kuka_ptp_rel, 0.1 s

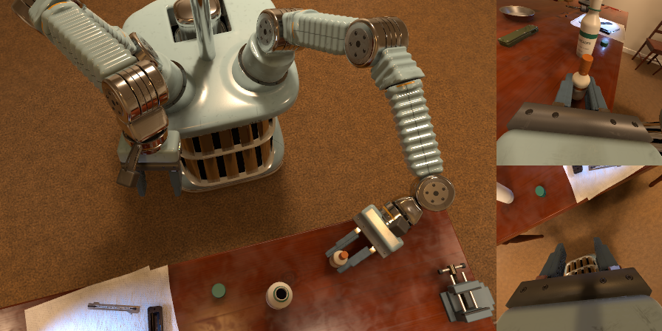R joints -18 8 13 81 -33 86 -138, 486 -167 908, 34 -9 -94, -24 -97 0, 54. L joints 6 37 0 68 54 67 80, 681 133 789, 32 -88 -34, -94 -34 0, 26. Torso joints 255. Camera 748 -67 1663, -33 8 -94, 24 97 0

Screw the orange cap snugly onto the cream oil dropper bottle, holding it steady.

L: GRIP(20.7)
